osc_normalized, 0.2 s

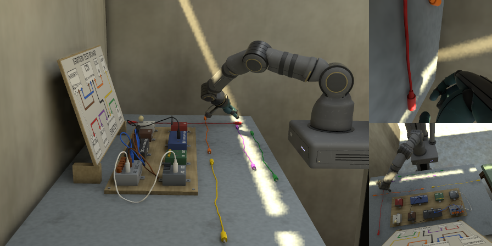R 316 -408 32, -77 1 -64, -2 -100 0, 12, tips 14 22 90, 14 57 92, 5 37 62. Base. Camera 536 1353 470, 1 -97 -26, -100 -1 1

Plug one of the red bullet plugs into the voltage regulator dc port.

[-0.001, 0.000, -0.066, 0.000, 0.000, 0.000, 0.69, 0.000, 0.000, 0.000, 0.000, 0.000, 0.000, 0.000, 0.000, 0.000, 0.000, 0.000, 0.000]
